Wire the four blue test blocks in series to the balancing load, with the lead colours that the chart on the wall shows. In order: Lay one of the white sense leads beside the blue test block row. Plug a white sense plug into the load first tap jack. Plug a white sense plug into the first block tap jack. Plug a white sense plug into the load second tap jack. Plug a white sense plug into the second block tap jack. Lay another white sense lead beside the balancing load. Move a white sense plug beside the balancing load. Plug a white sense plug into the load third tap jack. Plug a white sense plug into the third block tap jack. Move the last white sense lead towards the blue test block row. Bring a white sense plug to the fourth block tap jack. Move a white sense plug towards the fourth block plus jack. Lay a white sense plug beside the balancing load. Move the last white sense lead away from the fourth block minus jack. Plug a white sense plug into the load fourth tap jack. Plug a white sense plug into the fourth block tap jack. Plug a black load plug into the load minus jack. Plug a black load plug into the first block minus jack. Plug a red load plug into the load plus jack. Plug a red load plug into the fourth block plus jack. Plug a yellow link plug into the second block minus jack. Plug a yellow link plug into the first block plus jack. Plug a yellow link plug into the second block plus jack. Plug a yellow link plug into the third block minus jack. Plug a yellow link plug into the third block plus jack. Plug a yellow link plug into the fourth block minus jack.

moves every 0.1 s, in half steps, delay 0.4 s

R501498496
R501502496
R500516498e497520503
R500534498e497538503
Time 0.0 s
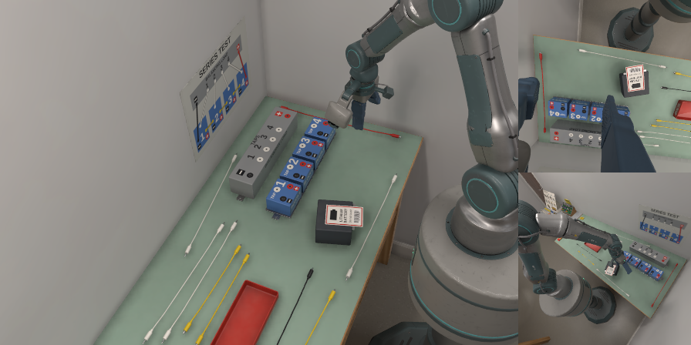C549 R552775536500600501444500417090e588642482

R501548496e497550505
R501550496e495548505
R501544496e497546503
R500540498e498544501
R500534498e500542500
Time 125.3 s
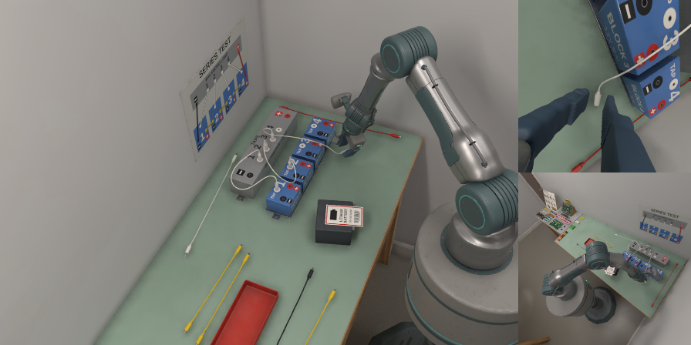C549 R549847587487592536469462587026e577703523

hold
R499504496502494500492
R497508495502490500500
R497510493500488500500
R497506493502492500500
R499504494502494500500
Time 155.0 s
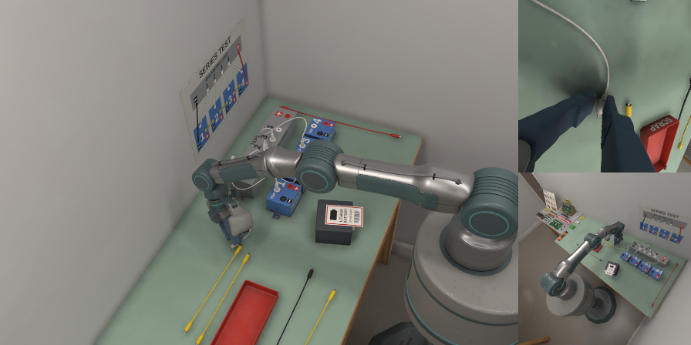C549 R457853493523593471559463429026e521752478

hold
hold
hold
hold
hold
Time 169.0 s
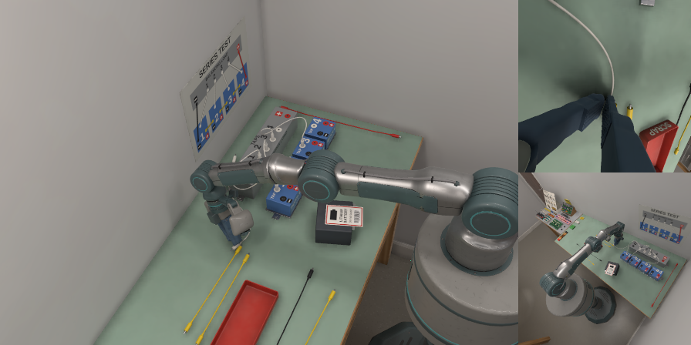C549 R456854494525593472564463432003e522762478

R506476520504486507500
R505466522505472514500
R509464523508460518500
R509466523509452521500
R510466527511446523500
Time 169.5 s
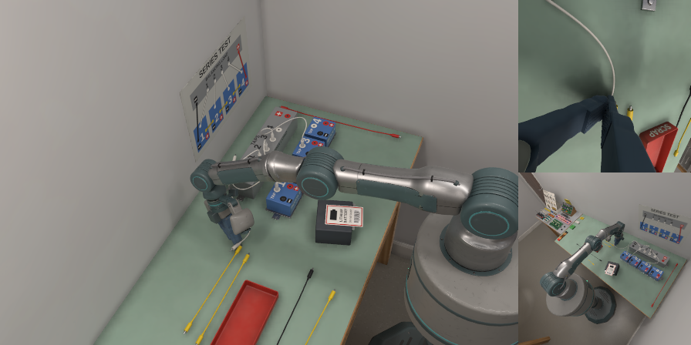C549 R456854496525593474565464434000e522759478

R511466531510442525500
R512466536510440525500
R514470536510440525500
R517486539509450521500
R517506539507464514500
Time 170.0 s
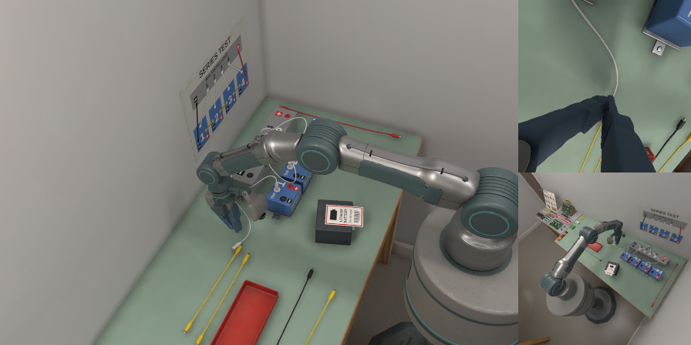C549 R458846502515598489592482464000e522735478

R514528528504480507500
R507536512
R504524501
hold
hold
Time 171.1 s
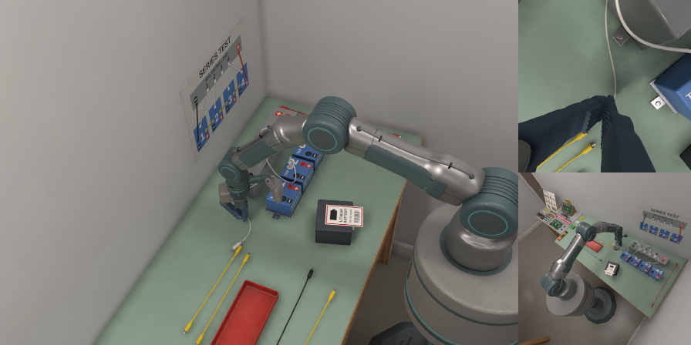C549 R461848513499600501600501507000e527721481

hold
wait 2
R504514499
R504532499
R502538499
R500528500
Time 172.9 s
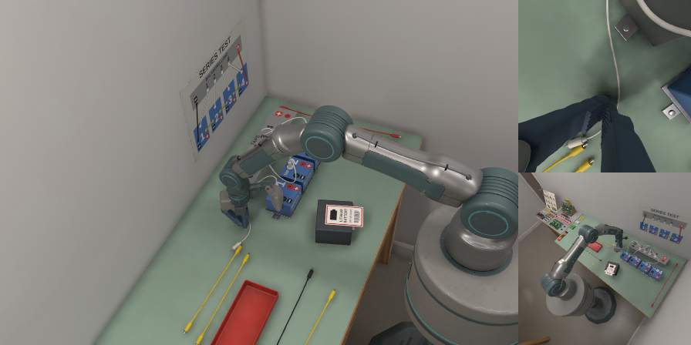C549 R461856513499600501600501507000e525728482

R547500503
R556500505
R565500505
R561500504
R536498502
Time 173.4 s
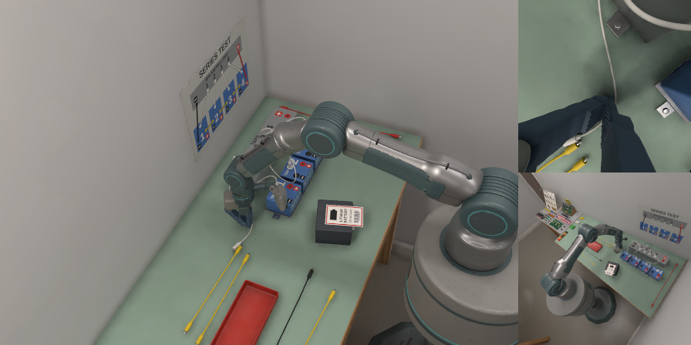C549 R465856513499600501600501507000e526725483

R510492500
R494480501
R492466498
R493452496499506498500
R494446492497516495500
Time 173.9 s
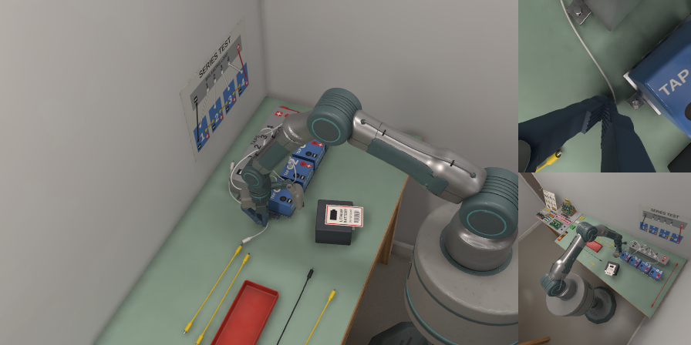C549 R477856514499600501600501507000e530717485

R490452489494534490500
R489464487489552485526
R485474484488562481500
R484476482487566478500
R483476477487568478500
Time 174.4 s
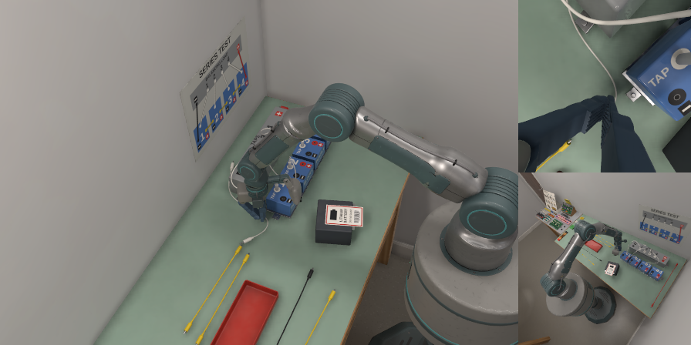C549 R475848513501600500600499502000e531712484

R483480477487570478500
R483488475489568479500
R484496474488564481500
R487512470489552485500
R493526470492540490500
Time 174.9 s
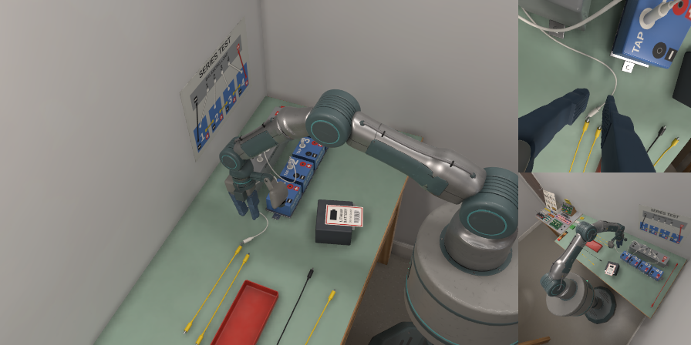C549 R471841509513598485585481451026e529718484

R500536473495522495500
R505534479
R505522487500500500500
hold
hold
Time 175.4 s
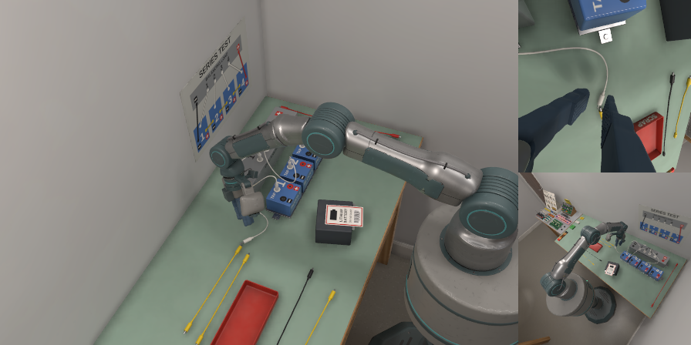C549 R467842502517593468546464419026e526730485

hold
hold
R504518491500498500492
R507536481500494500500
R507540479
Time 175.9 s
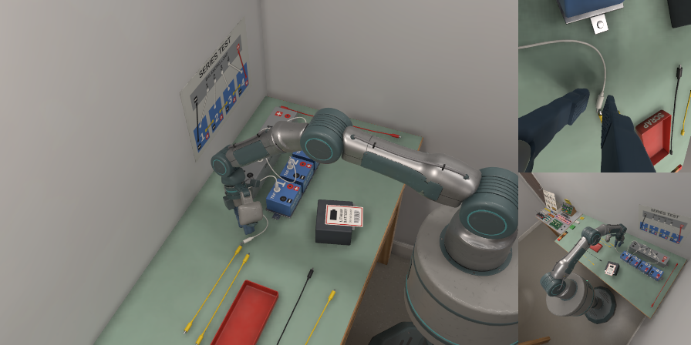C549 R467848499517593467543463418026e526733485

R505526487
R506522493500500502496
R507522496
R504514499
R505510497500500500494
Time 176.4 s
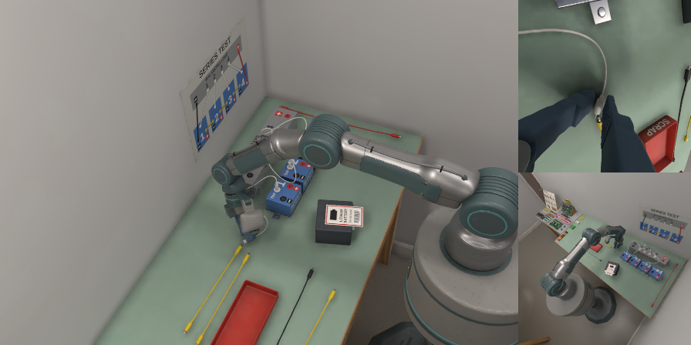C549 R467854496518593468545463419018e524736484

hold
hold
hold
R507510496498500500497
hold
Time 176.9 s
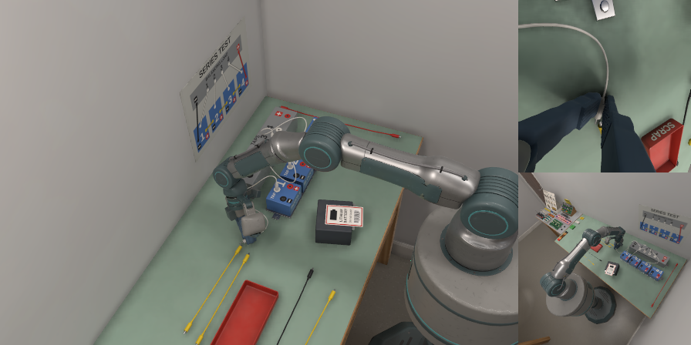C549 R467857496517593468546464419008e524738483

hold
R505486495
R505458495
R502422499501502502500
R503402503501506504500
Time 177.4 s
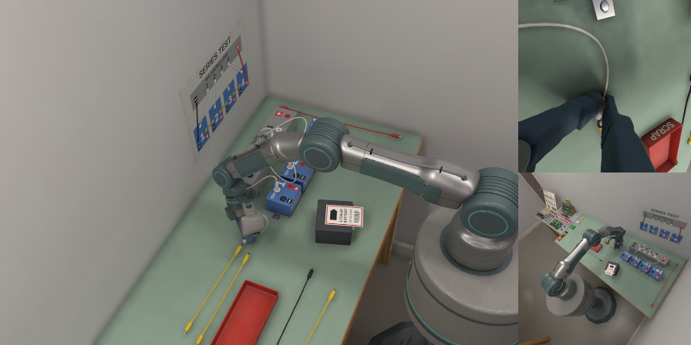C549 R467857496518593468546463419007e524739484

R501392504501510504500
R499388506499514504500
R496386507499520506500
R498388510497526505500
R498388510495534505500
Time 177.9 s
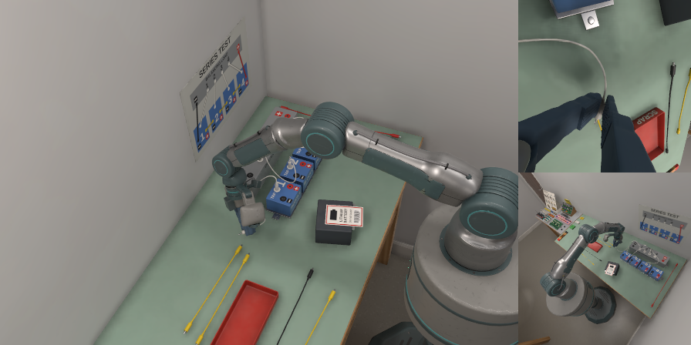C549 R468841496515593468544465418007e526726483

R495388511492538506500
R494386515490542506500
R494388515488546505500
R493388519486548507500
R493388521486548509500
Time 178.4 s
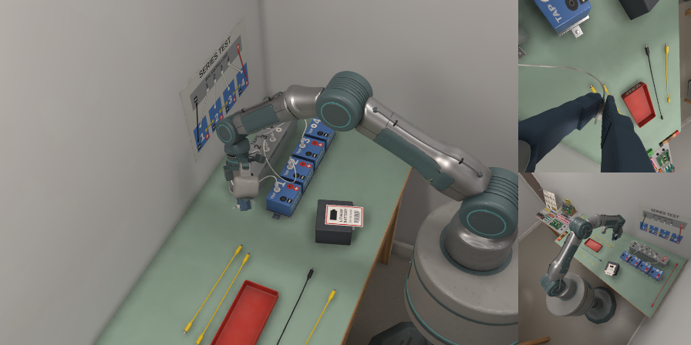C549 R467813498502593464526464410007e535704483

R493388523484546508500
R492390525484546508500
R491392529484546508500
R493392529482546508500
R500392533479544509500
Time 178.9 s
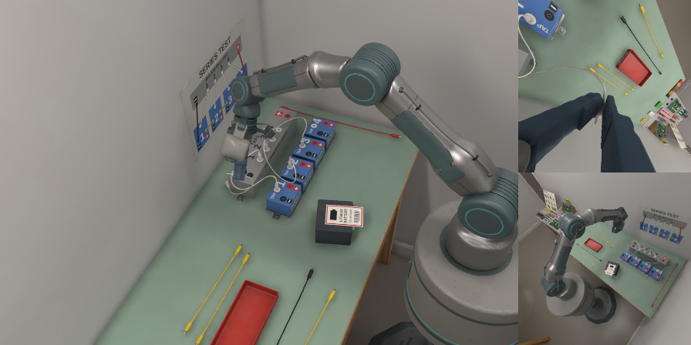C549 R465784503479588457490455411007e548686483

R510392535477544509500
R524396539476544507500
R536402537474546506500
R552412539472546506500
R565420538470548503500
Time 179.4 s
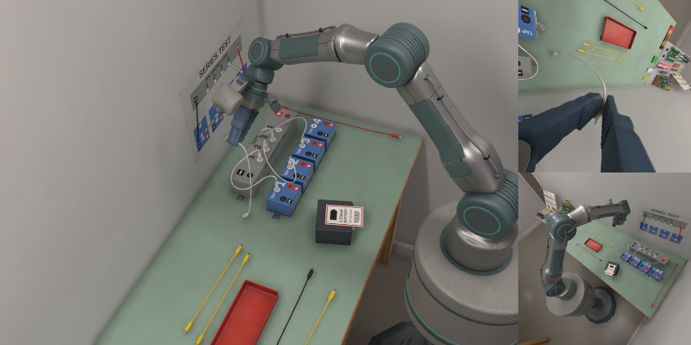C549 R463756511455578457461439431007e560674483

R577432539467548502500
R584442536463548501500
R589456533461548499500
R592466530461548499500
R594474527461546501500
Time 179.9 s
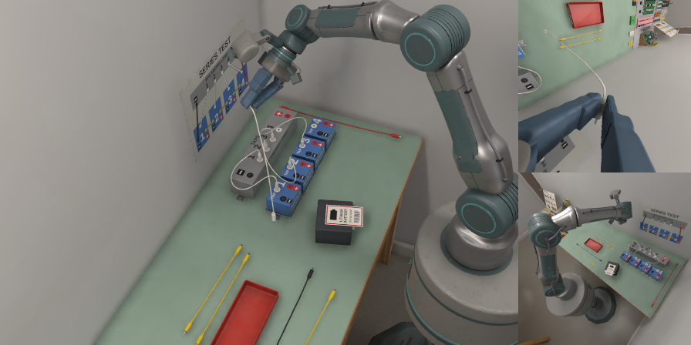C549 R475733521434565462442424469007e577663480

R594480527461546501500
R592486526461546501500
R593492524460546503500
R593496524460546505500
R591498524460546505500
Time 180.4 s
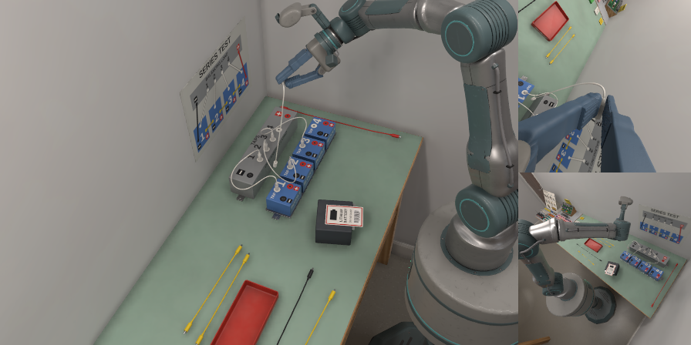C549 R499724530419552473442422524007e595654473

R589502523459546507500
R589506523459546509500
R591510524461544509500
R593514524461544509500
R595520525460546511500
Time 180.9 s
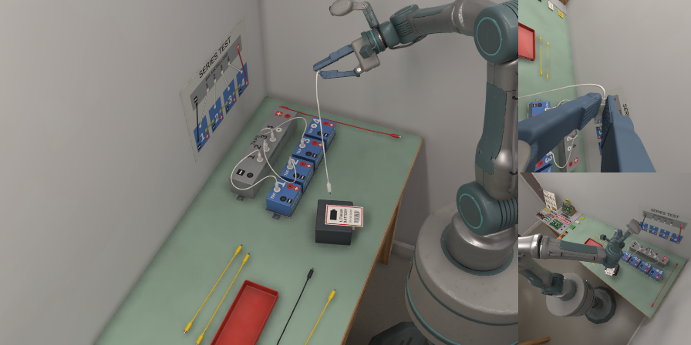C549 R523723537409542492465438570007e607650465

R597526525462546512500
R598534527466542513500
R598540527469540511500
R596546527471536508500
R590548521476530507500
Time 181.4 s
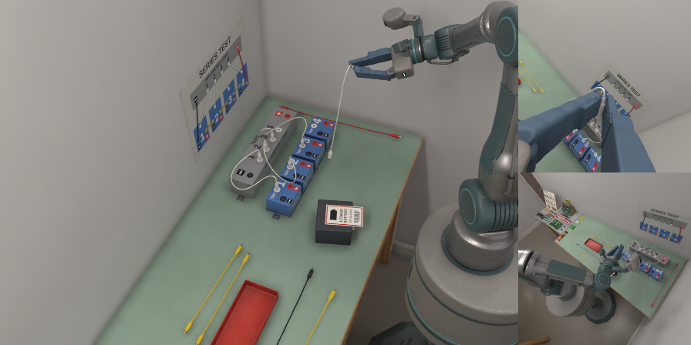C549 R547727544407533517506468595007e614648459

R576546518481524504500
R562542515485518501500
R545534509
R534526506498502500507
R518514502
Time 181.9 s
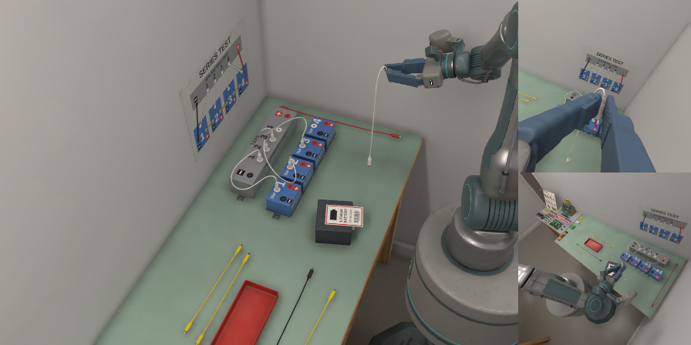C549 R572739551413532538538495592007e618649462

hold
hold
hold
hold
hold
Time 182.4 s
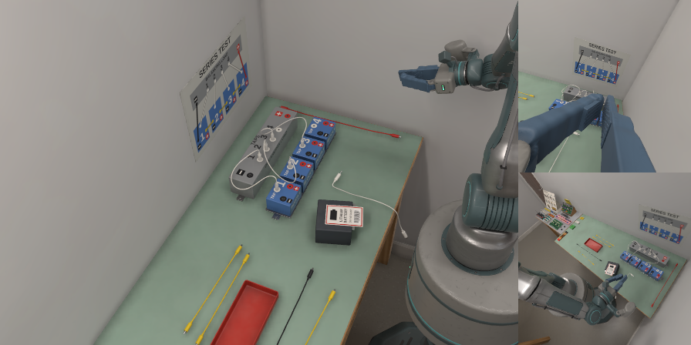C549 R581746554415534541543499590004e622651469

hold
hold
hold
hold
hold
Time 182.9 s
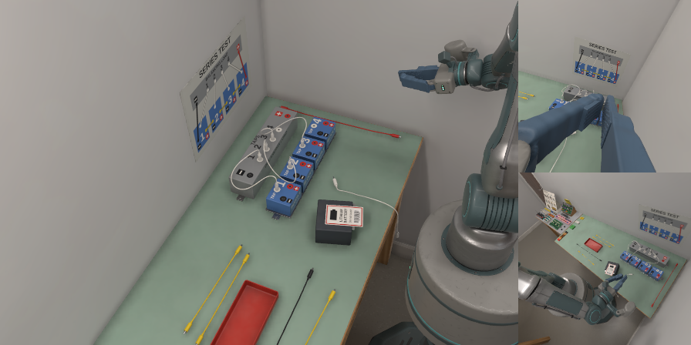C549 R581746554415534541543499590004e622651469

hold
hold
hold
hold
hold
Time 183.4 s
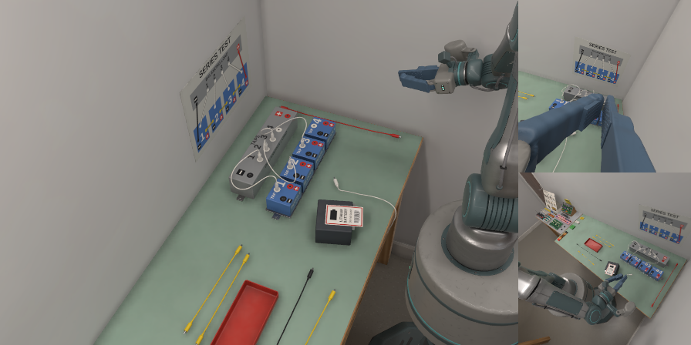C549 R581746554415534541543499590004e622651469

hold
hold
hold
hold
hold
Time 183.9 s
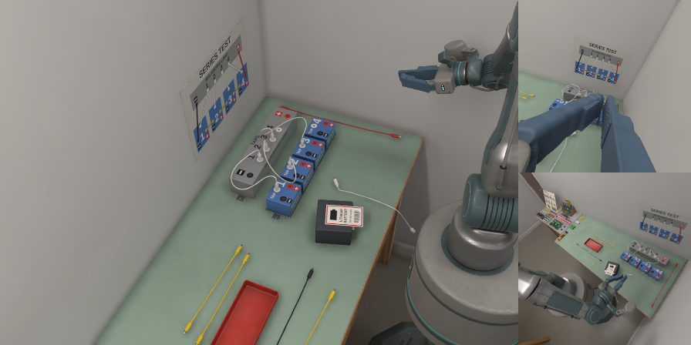C549 R581746554415534541543499590004e622651469

hold
hold
hold
hold
hold
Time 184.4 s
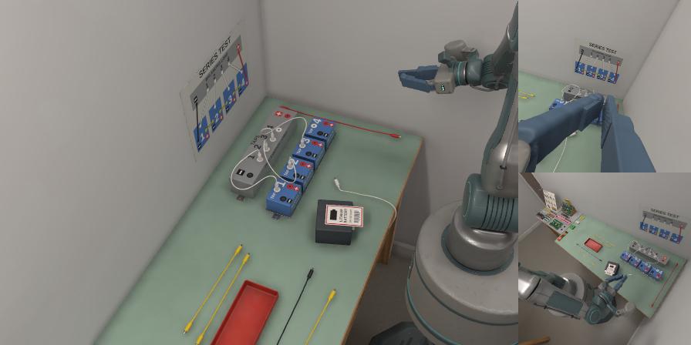C549 R581746554415534541543499590004e622651469

hold
hold
hold
hold
hold
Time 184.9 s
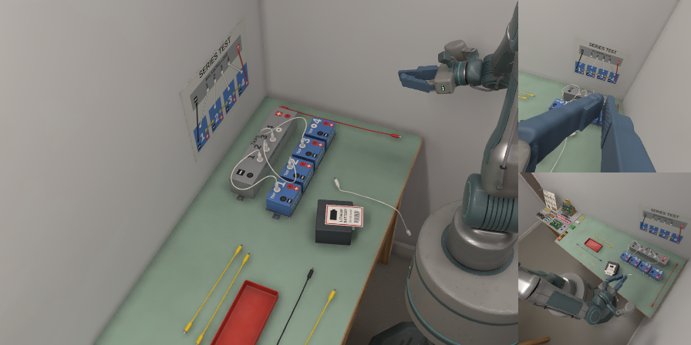C549 R581746554415534541543499590004e622651469

hold
hold
hold
hold
hold
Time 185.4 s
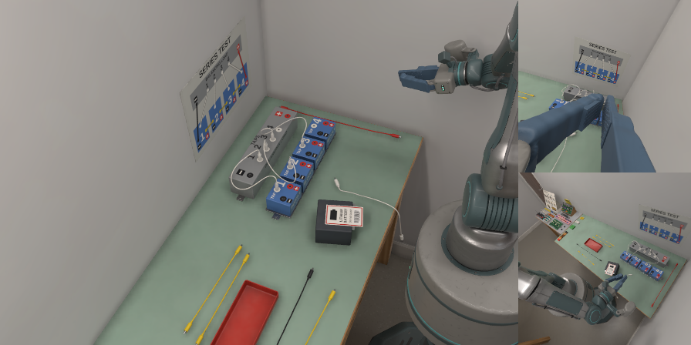C549 R581746554415534541543499590004e622651469

hold
hold
hold
hold
hold
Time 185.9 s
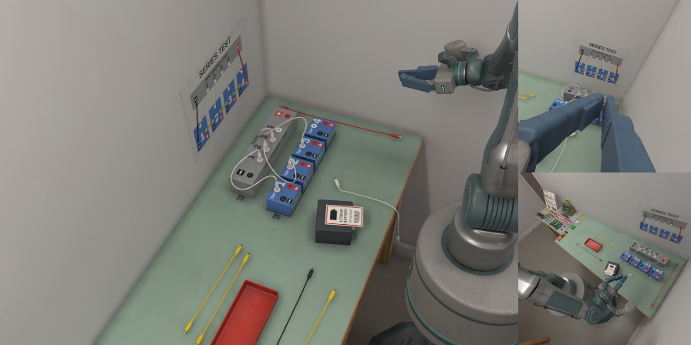C549 R581746554415534541543499590004e622651469

hold
hold
hold
hold
hold
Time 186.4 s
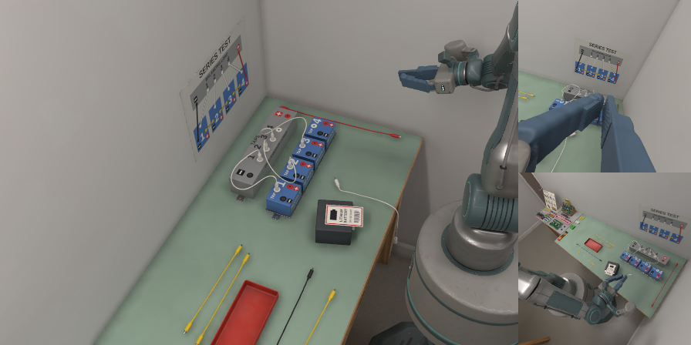C549 R581746554415534541543499590004e622651469

hold
hold
hold
hold
hold
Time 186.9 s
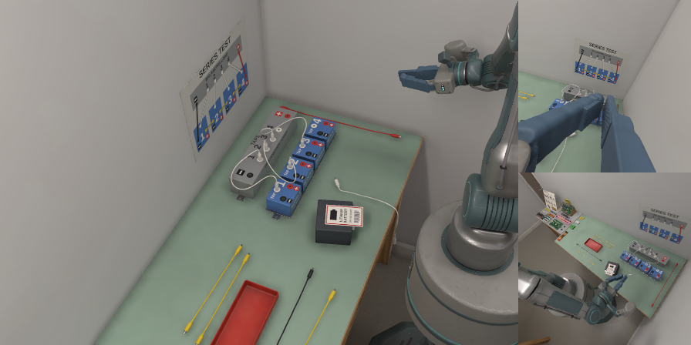C549 R581746554415534541543499590004e622651469

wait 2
R473488494507492497522
R442484492512482493500
R416506490521470482500
R414540490525462473500
R428580491531458464500
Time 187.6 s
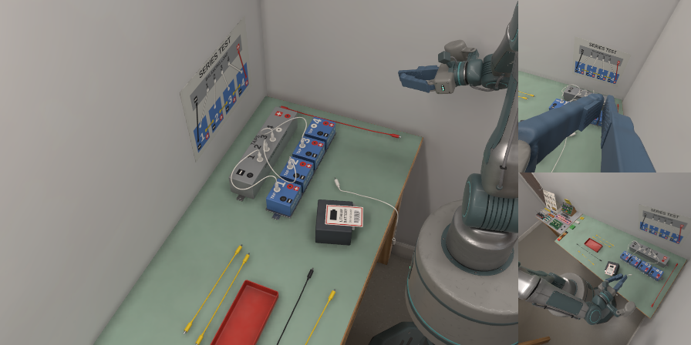C549 R581746554415534541543499590004e622651469

R448608492537456457500
R463622489541452456500
R472622489541450456500
R476622490538448460500
R479620493538446462500
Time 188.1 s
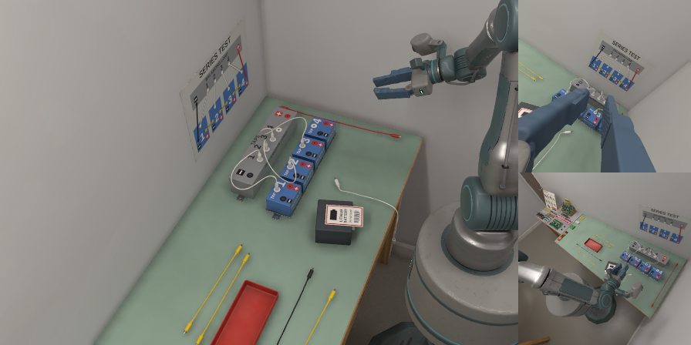C549 R562753552414544525515476596026e617652475

R481618493537444464500
R483614494537444466500
R483612494536442468500
R485610494536440470500
R483608494534438471500
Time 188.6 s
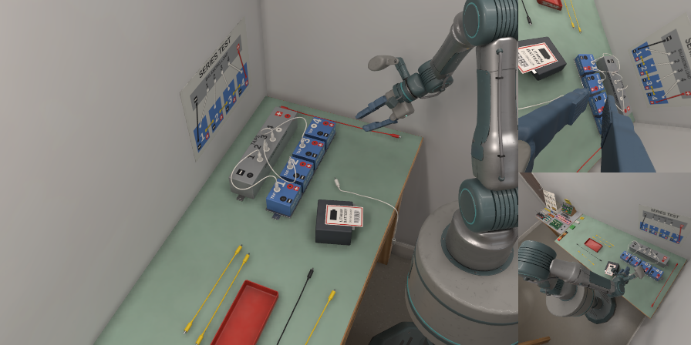C549 R554785551427568508460449576026e608662494

R483608494533436475500
R481612493528440478500
R479614493521448480500
R477604493511466486500
R479588493502482492500
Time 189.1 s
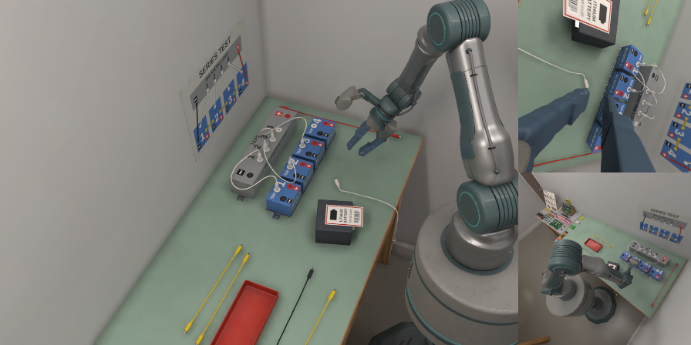C549 R550815551448585499417450524026e595676509

R483566494499492498500
R487546495
R491522496
R497506497
hold
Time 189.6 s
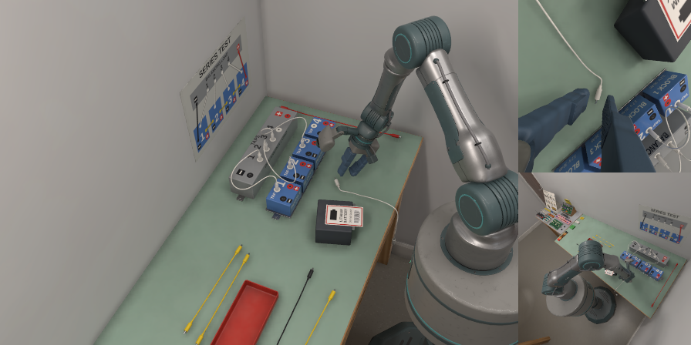C549 R544843550463593494409462482026e582696520

hold
hold
hold
R499496496
hold
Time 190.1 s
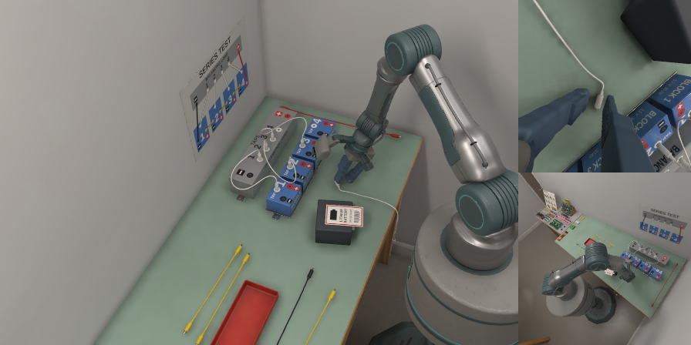C549 R542850550463593493409462481026e579702523

R499496496
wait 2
R497510495502500500492
R493522494
R491528494500498500500
R493524496500498500495
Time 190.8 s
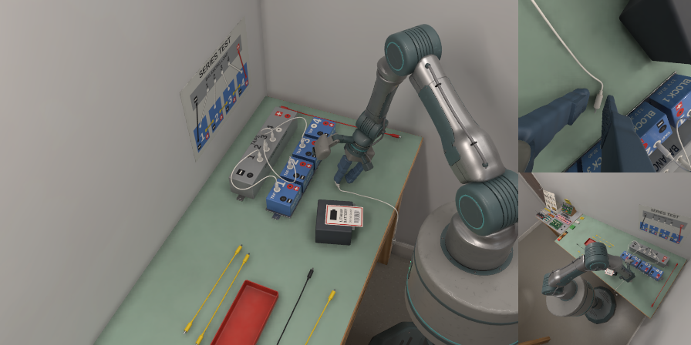C549 R541849549463593493409462481026e579701523

R495522497
R497520495
R499514496
hold
R497510495500500500495
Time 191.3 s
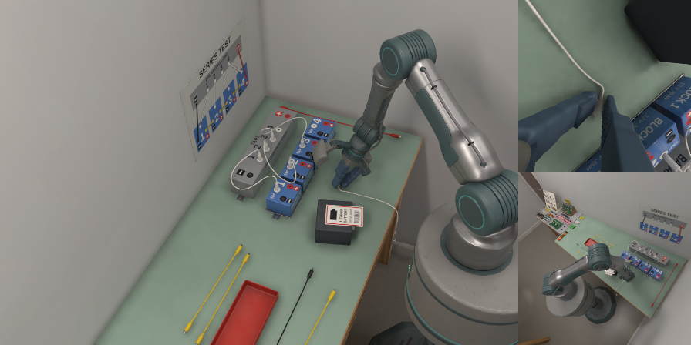C549 R539855549463593493410462480014e577706524

hold
hold
hold
R497508495500500500497
hold
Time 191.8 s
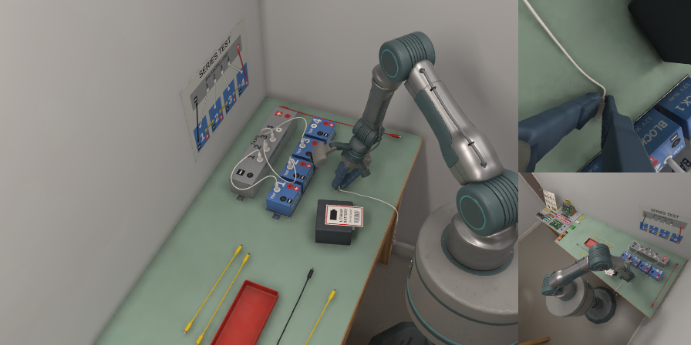C549 R540857549464593493409463480008e576708525

hold
R495484495
R495458497
R494426499
R494408499500502502500
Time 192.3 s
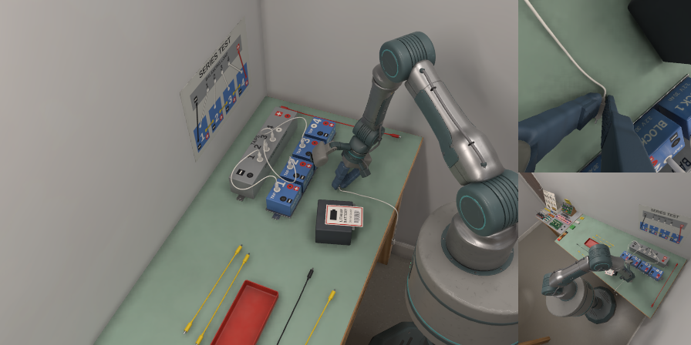C549 R540857549463593493409462480007e576708525

R487398501497506503500
R481396504492512506500
R474394504485518511500
R470394505480526514500
R463396508477534517500
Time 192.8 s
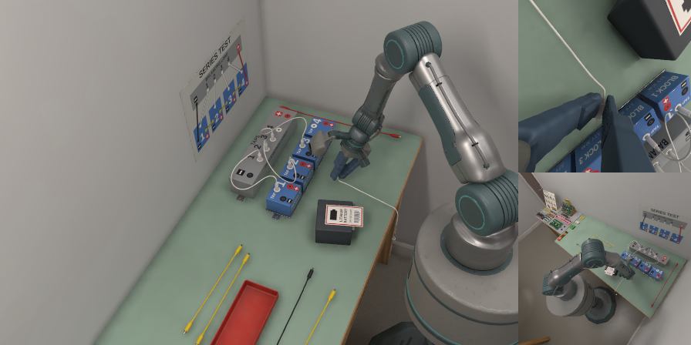C549 R538842549462592493409462482007e578697520

R458398511473538520500
R454400512470540524500
R449400515470542524500
R445402514472542524500
R441404515472542524500
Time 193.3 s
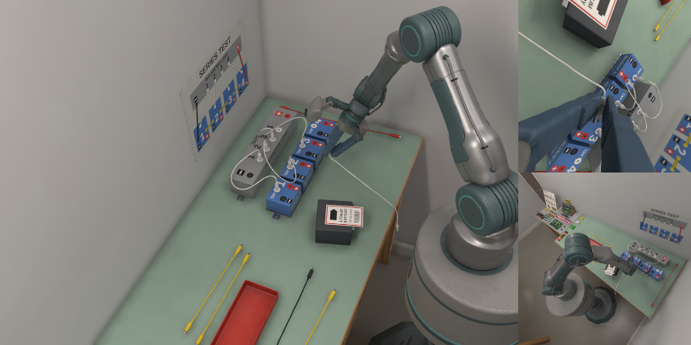C549 R530815551450586490413451508007e583682510

R438408518470542524500
R436410520470542524500
R433412521472542524500
R431416523472542524500
R428418524472542524500
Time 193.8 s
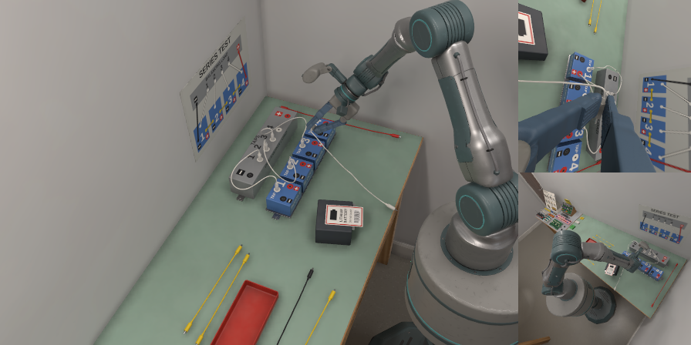C549 R516790555430571491436444552007e587674504

R428420524472542522500
R427420524472542522500
R428418524472544524500
R432418525470544524500
R437414524472542522500
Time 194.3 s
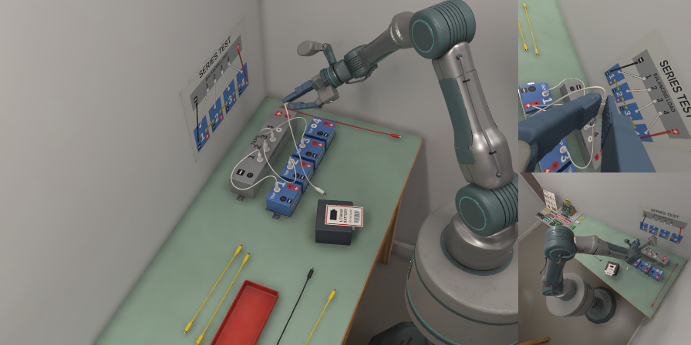C549 R498769562416554504473453584007e586670498

R443410523472542522500
R452406519475540521500
R476400513477534519500
R505400503482528514500
R547416493487520511500
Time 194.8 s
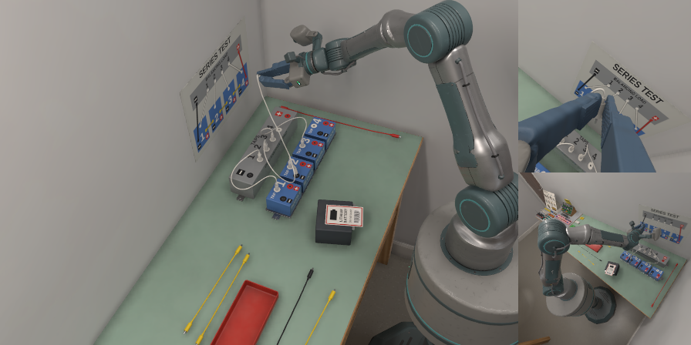C549 R480748569412540524516477596007e581667491

R576440481492514506500
R596466476497506503500
R601480473
R602494471500500500500
R602500469
